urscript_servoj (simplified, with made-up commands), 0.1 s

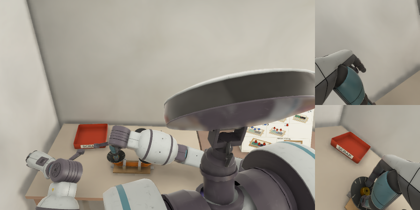R joints 68 11 -63 101 11 -100 71, 688 129 97, 0 0 -100, 99 -16 0, 14, tips 21 34 153, 23 83 155, 8 54 93. L joints 21 33 2 131 -16 -86 65, 621 456 191, 46 20 -86, -50 -74 -44, 72, tips 21 5 153, 22 -121 154, 8 -54 93. Torso joints 491. Base. Camera -144 243 980, 77 -30 -57, -34 -94 4
right: servoj([1.1869, 0.1864, -1.0969, 1.7545, 0.2007, -1.7486, 1.2382])
right: rq_move(225)
right: set_thumb([0.021, 0.034, 0.153])
right: set_index([0.023, 0.083, 0.155])
right: set_middle([0.008, 0.054, 0.093])
left: servoj([0.3609, 0.5691, 0.0274, 2.2837, -0.2766, -1.4988, 1.1397])
left: rq_move(101)
left: set_thumb([0.021, 0.005, 0.153])
left: set_index([0.022, -0.121, 0.154])
left: set_middle([0.008, -0.054, 0.093])
set_torso([0.491])
set_base([0.000, 0.000, 0.0000])

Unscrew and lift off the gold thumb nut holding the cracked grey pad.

right: servoj([1.1880, 0.1870, -1.0989, 1.7541, 0.2009, -1.7466, 1.2340])
right: rq_move(227)
right: set_thumb([0.022, 0.035, 0.153])
right: set_index([0.023, 0.081, 0.155])
left: servoj([0.3606, 0.5693, 0.0281, 2.2838, -0.2757, -1.4981, 1.1398])
